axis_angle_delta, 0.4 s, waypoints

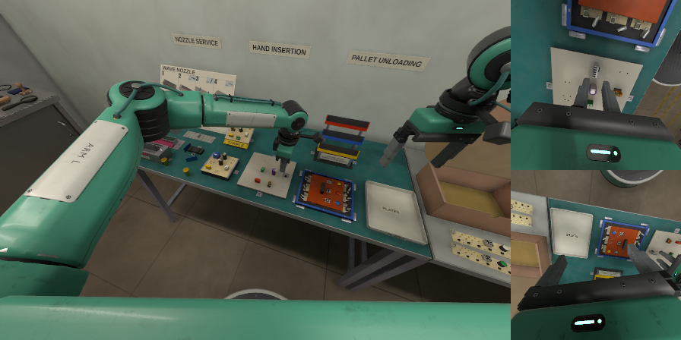R 429 -353 270, 0 0 -100, 0 100 0, 110. L 599 -100 71, 0 0 -100, -95 32 0, 23. Camera 134 -2 564, 67 1 -74, 1 -100 0

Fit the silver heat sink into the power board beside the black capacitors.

right position: 0.0 0.0 0.0; rotation: -0.60 -0.80 -0.05 0.1
left position: -0.1 -1.4 -1.1; rotation: -0.41 -0.43 0.81 0.6
